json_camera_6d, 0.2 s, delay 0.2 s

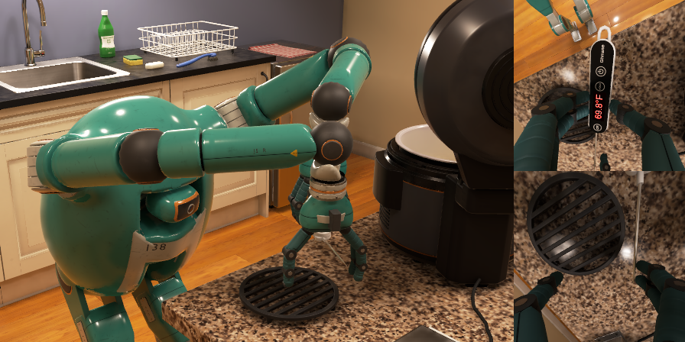R 113 176 1145, -2 94 35, 96 -8 25, 104, tips 0 -62 146, 12 60 146, -12 60 146. L 114 95 1290, -8 94 33, 96 -1 28, 25, tips 0 21 145, 12 -20 146, -12 -21 146. Camera 645, 1 -94 -35
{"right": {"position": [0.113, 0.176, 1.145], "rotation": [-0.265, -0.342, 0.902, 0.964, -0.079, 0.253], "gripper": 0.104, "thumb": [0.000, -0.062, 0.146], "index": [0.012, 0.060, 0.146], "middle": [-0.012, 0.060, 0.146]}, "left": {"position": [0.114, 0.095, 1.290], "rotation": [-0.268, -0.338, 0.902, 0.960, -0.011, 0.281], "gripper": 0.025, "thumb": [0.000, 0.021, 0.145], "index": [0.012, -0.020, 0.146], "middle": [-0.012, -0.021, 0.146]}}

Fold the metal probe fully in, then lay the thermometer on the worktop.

{"right": {"position": [0.083, 0.178, 1.138], "rotation": [-0.265, -0.342, 0.902, 0.964, -0.079, 0.253], "gripper": 0.105, "thumb": [0.000, -0.062, 0.146], "index": [0.012, 0.060, 0.146], "middle": [-0.012, 0.060, 0.146]}, "left": {"position": [0.114, 0.095, 1.289], "rotation": [-0.268, -0.338, 0.902, 0.960, -0.011, 0.281], "gripper": 0.010, "thumb": [0.000, -0.010, 0.128], "index": [0.012, 0.005, 0.136], "middle": [-0.012, 0.005, 0.136]}}
